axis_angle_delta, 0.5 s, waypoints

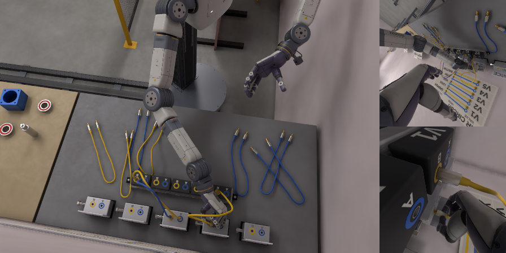R 689 -691 72, 36 -83 -43, 92 39 1, 0, tips 17 35 105, 19 57 108, 7 45 63, -10 43 56, -22 42 51. L 539 -250 330, 55 -84 2, 71 48 52, 96, tips 15 12 123, 21 -106 124, 4 -106 125, -13 -107 122, -28 -104 102. Base. Camera 680 -779 1184, -27 28 -92, 74 67 -1

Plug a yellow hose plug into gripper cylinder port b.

right position: -0.4 0.0 -1.9; rotation: 0.14 0.99 0.01 0.4; gripper: 0.0; thumb: 0.2 1.9 -1.2; index: 0.4 -2.0 -1.4; middle: 0.0 0.0 0.0; ring: 0.0 0.0 0.0; little: 0.0 0.0 0.0
left position: 0.0 -0.1 0.0; thumb: 0.0 0.0 0.0; middle: 0.0 0.0 0.0
base: 0.0 0.0 0.0
